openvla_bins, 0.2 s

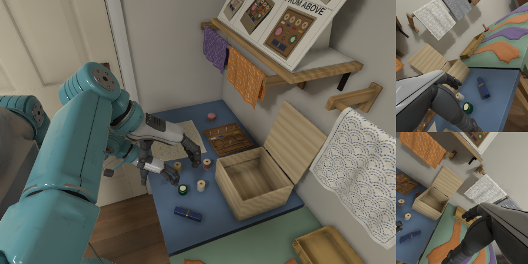R -66 65 517, -1 75 66, 99 -7 9, 96, tips 15 -11 124, 21 104 125, 4 106 125. L -134 178 827, 15 75 65, -98 6 16, 96, tips 15 12 123, 21 -106 124, 4 -106 125. Base. Camera 807, 2 -75 -67

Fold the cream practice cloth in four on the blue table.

120 151 143 129 132 129 249 128 127 128 128 126 128 128 125 128 128 128 128 128 128 128 255 128 128 128 128 128 128 128 128 128 128 128 128
